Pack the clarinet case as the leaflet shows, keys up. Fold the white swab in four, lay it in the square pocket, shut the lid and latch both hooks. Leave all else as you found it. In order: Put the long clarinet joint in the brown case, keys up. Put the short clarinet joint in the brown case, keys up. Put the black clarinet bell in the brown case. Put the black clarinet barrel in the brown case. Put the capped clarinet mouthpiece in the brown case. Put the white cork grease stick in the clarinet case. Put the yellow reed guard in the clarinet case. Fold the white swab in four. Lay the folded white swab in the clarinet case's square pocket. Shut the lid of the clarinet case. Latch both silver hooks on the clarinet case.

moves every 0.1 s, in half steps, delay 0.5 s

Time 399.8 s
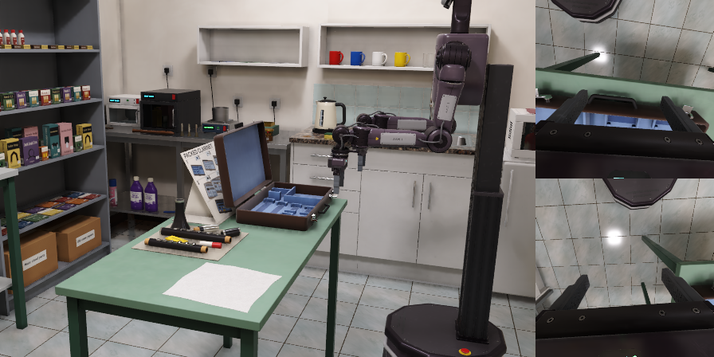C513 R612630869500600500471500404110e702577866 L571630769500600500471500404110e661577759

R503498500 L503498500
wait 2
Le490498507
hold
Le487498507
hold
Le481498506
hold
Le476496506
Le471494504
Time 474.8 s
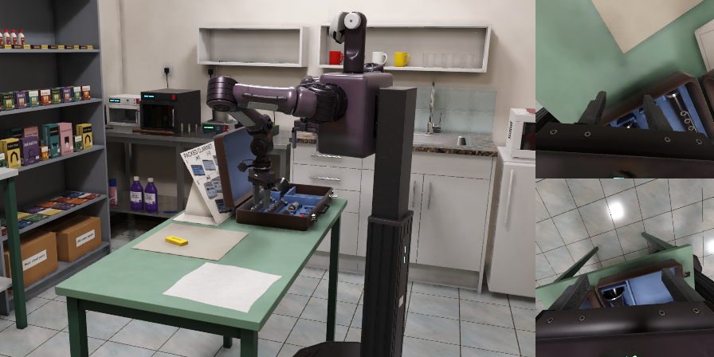C513 R546608868500600500586500448110e615522845 L493635726500600500448500586056e465530667

L427500456500540500500
L428500460500538500500
L427498461500538503500
L427500459500540503500e508508485
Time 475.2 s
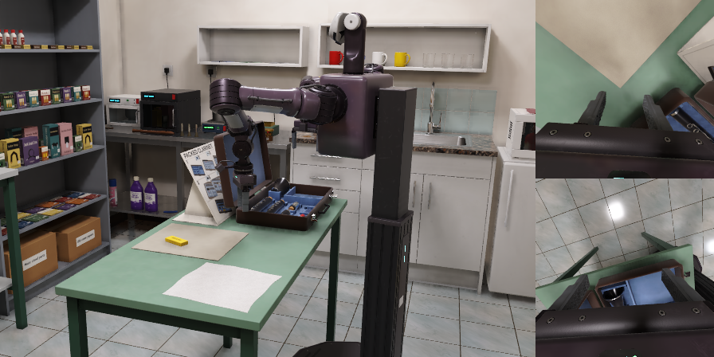C513 R546608868500600500586500448110e615523845 L476635717500600500475500597056e468531652

L427500459500540500500e505508490
L428502457500538500500
L427502459500538500500
L428504460500538500500
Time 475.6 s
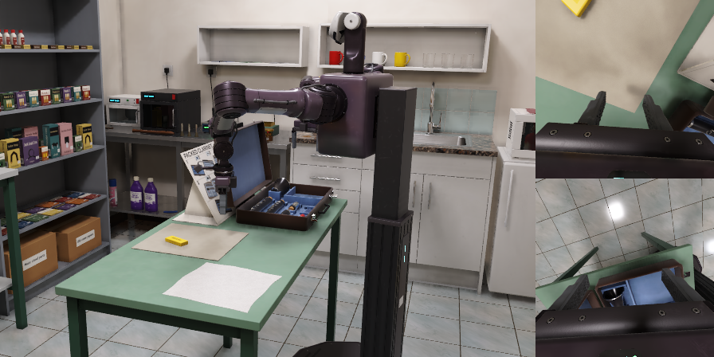C513 R546608868500600500586500448110e615523845 L460635708501600500504500600056e472532643

L434506463501536501500
L439506466500532503500
L453504472499526501500e489510518
L468504480500518500500
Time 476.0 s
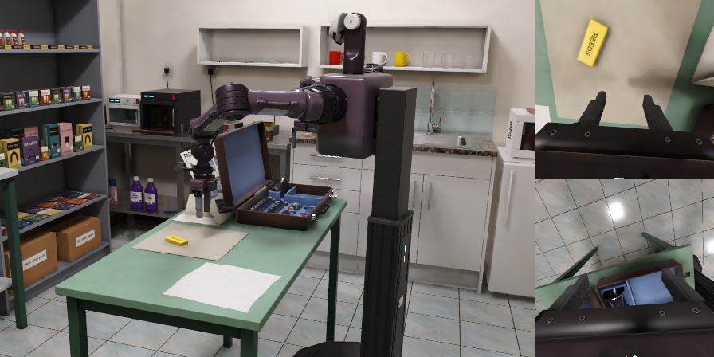C513 R546608868500600500586500448110e615523845 L441635698500600500537500593056e474533640

L486504488500510500500
hold
hold
hold
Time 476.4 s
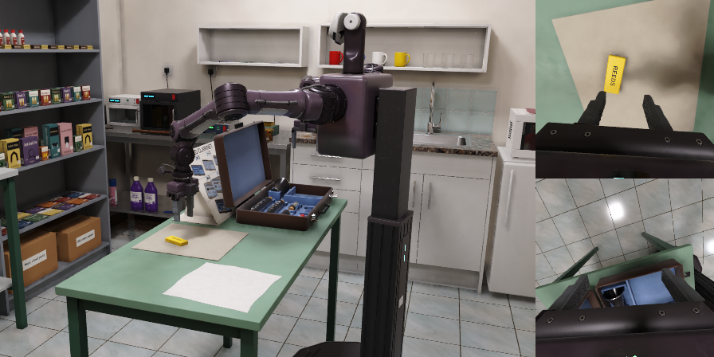C513 R546608868500600500586500448110e615523845 L428637691500600500557500582056e473533642

hold
L501498501
hold
L503498500
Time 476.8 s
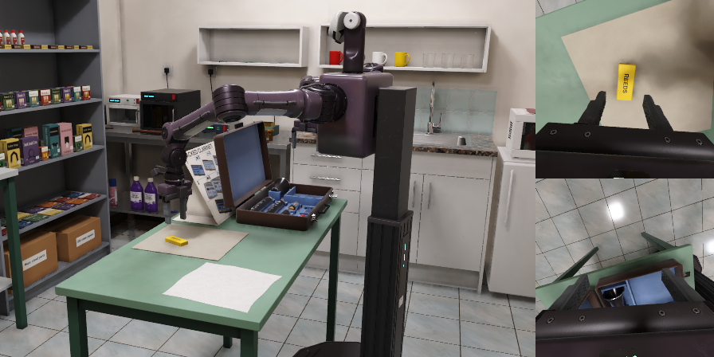C513 R546608868500600500586500448110e615523845 L423638689500600500564500577056e472534643

hold
hold
L503534497
L503570497
L501576499
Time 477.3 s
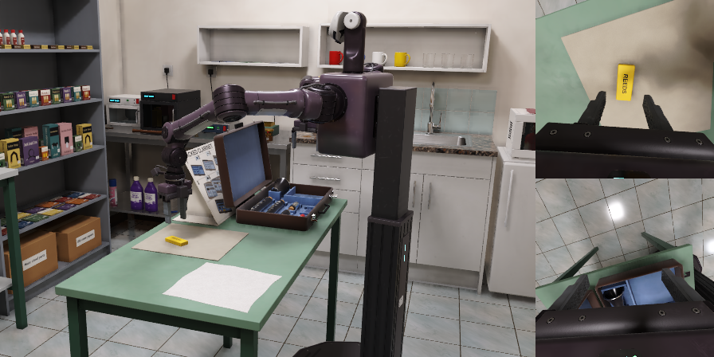C513 R546608868500600500586500448110e615523845 L423638689500600500564500577056e472534644

L500560500501498501474
L501544499
L504528499
L503512497
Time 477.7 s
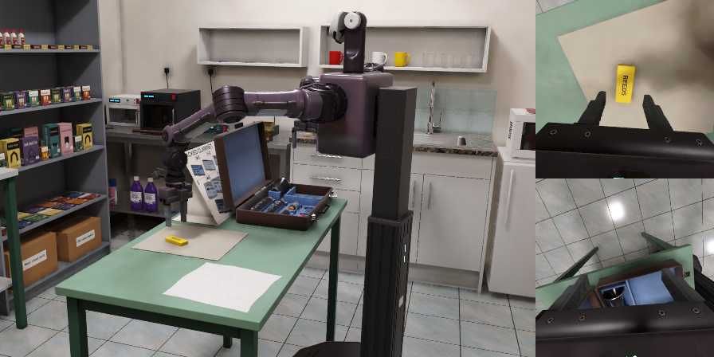C513 R547608868500600500586500448110e615523845 L424643689500600500564500577056e471535644

L501502499
hold
hold
hold
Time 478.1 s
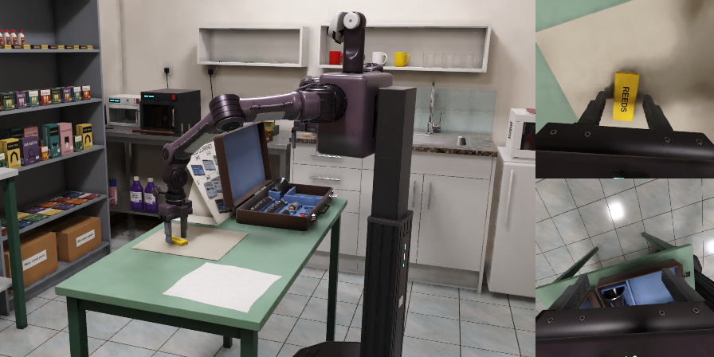C513 R546608868500600500586500448110e615523845 L424656689500600500563500577056e469542649

hold
hold
L506470500
L512442508500496500500
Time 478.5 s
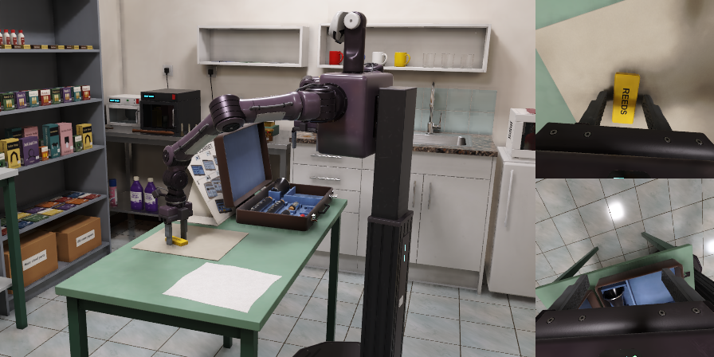C513 R546608868500600500586500448110e615523845 L424656689500600500563500577046e469542649

L537436526500484500500
L563448542500472500500
Re493498501 L574460554500466500500e502486496
L578472556499464499500
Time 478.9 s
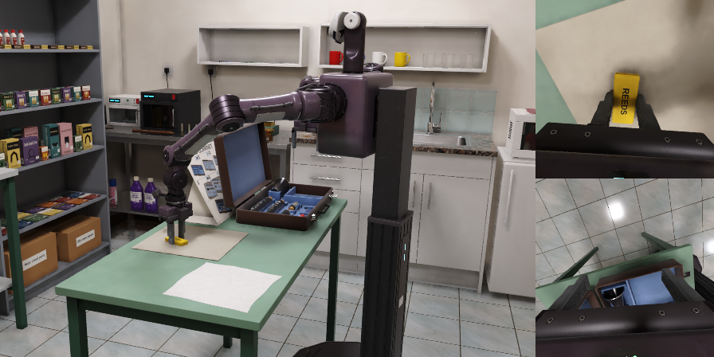C513 R546608868500600500586500448110e615523845 L424656689500600500563500577033e469542649

L580482557499464499500
L581490559501462499500
L580496557501462499500
L580498557500464500500
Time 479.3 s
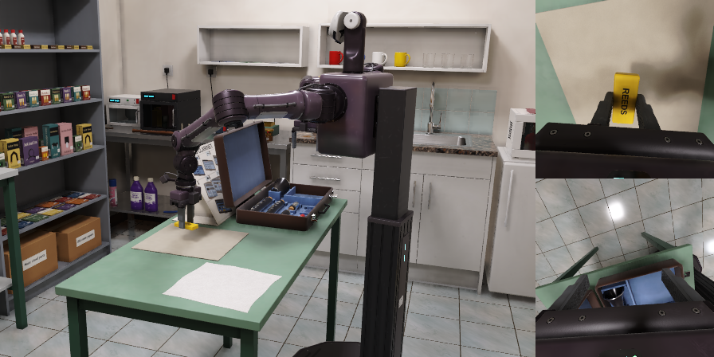C513 R546608868500600500586500448110e615523845 L433643696499600500551500586033e472538643

L580498557500464500500e480504546
L580500557500462500500
L578498556501462499500
L580500557501462499500
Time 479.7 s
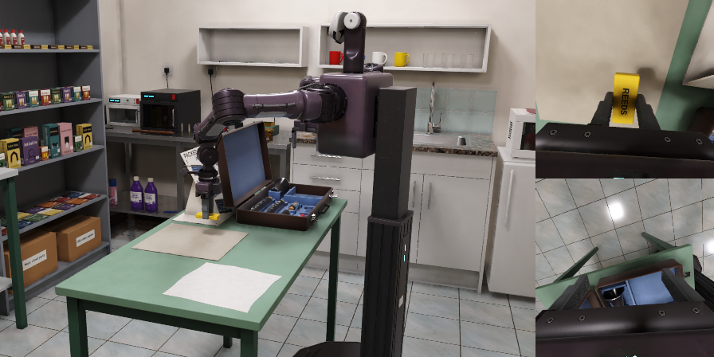C513 R546608868500600500586500448110e615523845 L451640709500600500525500597033e471537645

L578500556500462500500
L578500556500464500500
L581498556501464499500e492510583
L580498557500462500500e495498595
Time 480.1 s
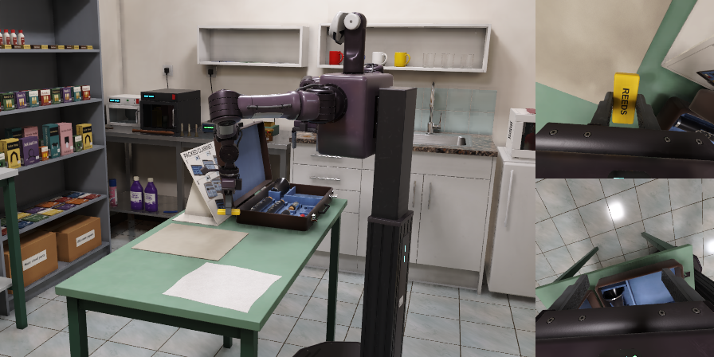C513 R546608868500600500586500448110e615523845 L470640724500600500494500600033e467540656

L578500556500462500500e500500595
L578500556501462499500e510496600
L578498556501462499500e517498598
L577498554500464500500e523506596
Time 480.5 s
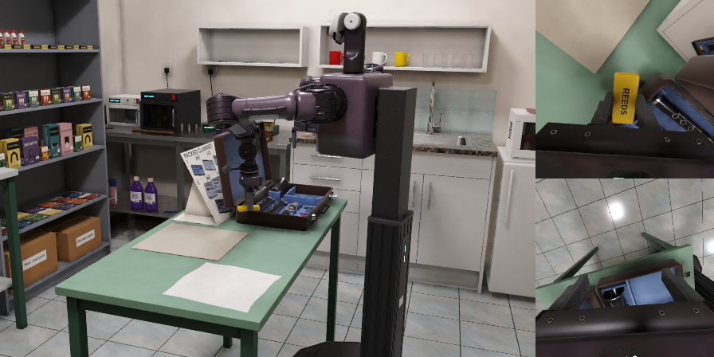C513 R546608868500600500586500448110e615523845 L486640735500600500470500595033e464543668

L578498556500464500500e531498599
L578500556500462500500e537504594
L578500556501462499500e543496588
L580502554501462499500e552500586
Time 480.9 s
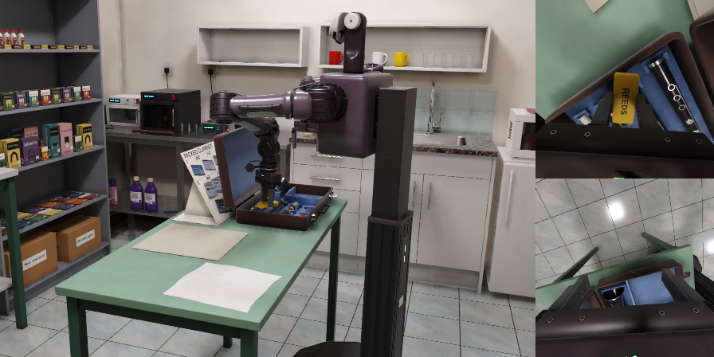C513 R547608868500600500586500448110e615523845 L503640748500600500444500583033e465543689

L578504556500464500500e559514582
L577510554500464500500e561528572
L567522547503468500500e556530558
L552530536503476500500
